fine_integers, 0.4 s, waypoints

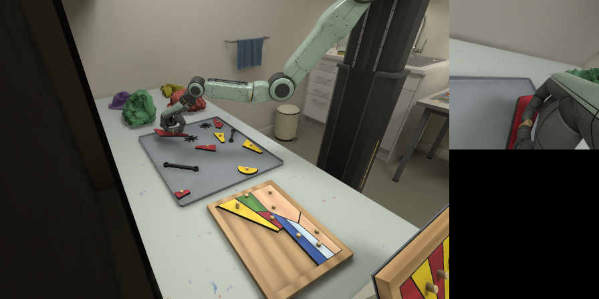R 643 -418 55, 3 -3 -100, 67 -74 4, 0, tips 22 42 128, 25 67 131, 8 53 77, -13 50 69. Base. Camera 940 547 566, -44 -73 -53, -85 52 -2
64308,-41818,5516,29017,11099,282,0,2195,4179,12794,2476,6728,13060,846,5302,7713,-1327,5022,6924,0,0,0

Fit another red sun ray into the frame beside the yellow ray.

64291,-41823,6192,29061,11118,162,11,2266,4951,12472,2601,5959,12632,846,5385,7605,-1427,5141,6679,5,0,3
